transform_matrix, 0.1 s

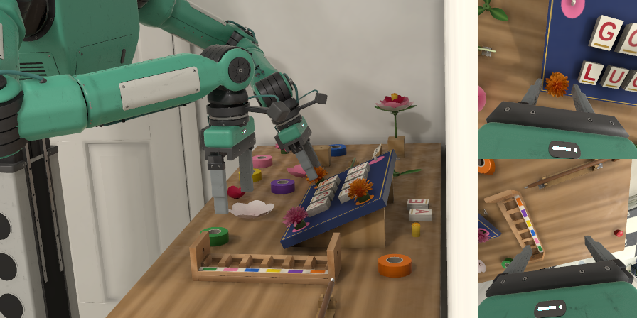R 515 -287 197, -1 -1 -100, 0 -100 1, 110. L 494 282 76, 41 5 -91, 11 -99 0, 61. Base. Camera 972 -1443 578, -35 90 -25, 94 34 -8
right matrix: 1.000 0.000 -0.007 0.515 0.000 -1.000 -0.008 -0.287 -0.007 0.008 -1.000 0.197; gripper: 0.110
left matrix: 0.908 0.108 0.405 0.494 0.097 -0.994 0.047 0.282 0.408 -0.004 -0.913 0.076; gripper: 0.061
base: 0.000 0.000 0.000

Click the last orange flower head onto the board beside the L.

left matrix: 0.907 0.107 0.406 0.486 0.097 -0.994 0.046 0.281 0.409 -0.002 -0.913 0.094
